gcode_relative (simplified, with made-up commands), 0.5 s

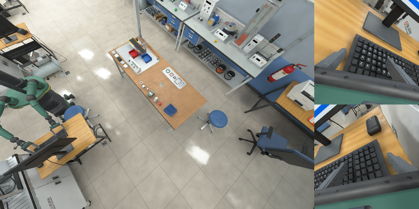R 822 -351 789, 85 14 -52, -3 -95 -31, 110. L 833 4 789, 81 -20 -54, -3 -95 31, 110. Base. Camera 1875 888 2434, -22 26 -94, 69 72 4

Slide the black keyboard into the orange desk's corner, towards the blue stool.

T1 G91 G1 X0.3 Y9.6 Z0.5
T2 G91 G1 X-0.5 Y-9.9 Z0.3
